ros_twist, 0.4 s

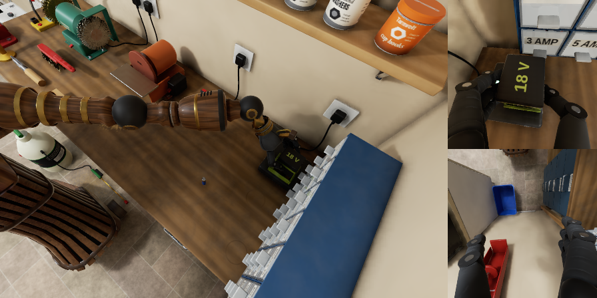R 666 31 360, 0 0 -100, 0 100 0, 126, tips 0 -75 145, 23 74 147, 0 74 147, -23 74 147. L 736 750 111, 72 12 -68, 7 -99 -10, 56, tips 0 38 145, 23 -36 147, 0 -36 146, -23 -36 146. Camera 731 338 751, -25 41 -88, 78 62 7

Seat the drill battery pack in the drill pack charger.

right_twist: {linear: {x: 0.000, y: 0.000, z: 0.000}, angular: {x: 0.00, y: 0.00, z: 0.00}}
right_gripper: {position: 0.126}
right_thumb: {thumb_x: 0.000, thumb_y: 0.000, thumb_z: 0.000}
right_index: {index_x: 0.000, index_y: 0.000, index_z: 0.000}
right_middle: {middle_x: 0.000, middle_y: 0.000, middle_z: 0.000}
right_ring: {ring_x: 0.000, ring_y: 0.000, ring_z: 0.000}
left_twist: {linear: {x: 0.000, y: 0.001, z: -0.025}, angular: {x: 0.01, y: -0.01, z: 0.06}}
left_gripper: {position: 0.042}
left_thumb: {thumb_x: 0.000, thumb_y: 0.000, thumb_z: 0.000}
left_index: {index_x: 0.000, index_y: 0.000, index_z: 0.000}
left_middle: {middle_x: 0.000, middle_y: 0.000, middle_z: 0.000}
left_ring: {ring_x: 0.000, ring_y: 0.000, ring_z: 0.000}
